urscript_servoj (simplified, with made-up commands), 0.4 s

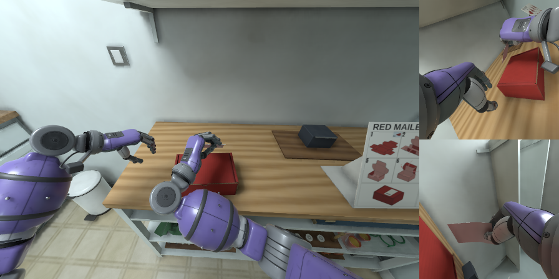R joints 54 1 -64 99 -74 -100 36, 512 -34 189, 57 -73 -37, 62 9 78, 0, tips 16 42 123, 21 54 125, 5 53 124, -12 49 122. L joints 44 37 -1 109 74 -76 -30, 511 200 152, 22 -26 -94, -59 73 -34, 36, tips 15 -21 124, 21 -72 125, 4 -73 125, -13 -73 122. Torso joints 463. Base. Head -3 39. Camera 157 -4 501, 78 -4 -63, -5 -100 0
right: servoj([0.9411, 0.0167, -1.1253, 1.7344, -1.2916, -1.7516, 0.6330])
right: rq_move(255)
right: set_thumb([0.016, 0.042, 0.123])
right: set_index([0.021, 0.054, 0.125])
right: set_middle([0.005, 0.053, 0.124])
right: set_ring([-0.012, 0.049, 0.122])
left: servoj([0.7709, 0.6439, -0.0175, 1.8983, 1.2969, -1.3336, -0.5179])
left: rq_move(159)
left: set_thumb([0.015, -0.021, 0.124])
left: set_index([0.021, -0.072, 0.125])
left: set_middle([0.004, -0.073, 0.125])
left: set_ring([-0.013, -0.073, 0.122])
set_torso([0.463])
set_base([0.000, 0.000, 0.0000])
set_head([-0.0497, 0.6822])

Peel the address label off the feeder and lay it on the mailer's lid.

right: servoj([1.0433, -0.0435, -1.2666, 1.6420, -1.2285, -1.8779, 0.6676])
right: rq_move(254)
right: set_thumb([0.017, 0.051, 0.120])
right: set_index([0.020, 0.047, 0.122])
right: set_middle([0.005, 0.049, 0.122])
left: servoj([0.7715, 0.6440, -0.0167, 1.8995, 1.2976, -1.3338, -0.5171])
left: rq_move(158)
left: set_middle([0.004, -0.072, 0.125])
set_head([-0.0482, 0.6821])
